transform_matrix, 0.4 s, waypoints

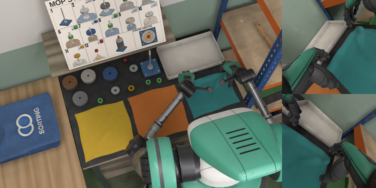R 515 -194 58, 0 -1 -100, 98 20 0, 80, tips 15 -1 124, 21 94 125, 4 95 125, -13 95 122, -28 96 107. L 489 -5 57, -1 -1 -100, -97 24 0, 80, tips 15 1 125, 21 -94 126, 4 -94 126, -13 -95 122, -28 -96 107. Base. Camera -261 254 1709, 41 -1 -91, -12 -99 -4
right matrix: -0.204 0.979 0.004 0.515 0.979 0.204 -0.006 -0.194 -0.007 0.002 -1.000 0.058; gripper: 0.080; thumb: 0.015 -0.001 0.124; index: 0.021 0.094 0.125; middle: 0.004 0.095 0.125; ring: -0.013 0.095 0.122; little: -0.028 0.096 0.107
left matrix: -0.242 -0.970 -0.006 0.489 -0.970 0.242 -0.008 -0.005 0.009 0.004 -1.000 0.057; gripper: 0.080; thumb: 0.015 0.001 0.125; index: 0.021 -0.094 0.126; middle: 0.004 -0.094 0.126; ring: -0.013 -0.095 0.122; little: -0.028 -0.096 0.107
base: 0.000 0.000 0.000

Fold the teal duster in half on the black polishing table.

right matrix: -0.204 0.979 0.003 0.514 0.979 0.204 -0.007 -0.194 -0.007 0.002 -1.000 0.063; index: 0.021 0.095 0.125; little: -0.027 0.095 0.107
left matrix: -0.242 -0.970 -0.006 0.487 -0.970 0.242 -0.008 -0.004 0.009 0.004 -1.000 0.062; thumb: 0.015 0.001 0.124; index: 0.021 -0.095 0.126; ring: -0.013 -0.094 0.122; little: -0.028 -0.095 0.107
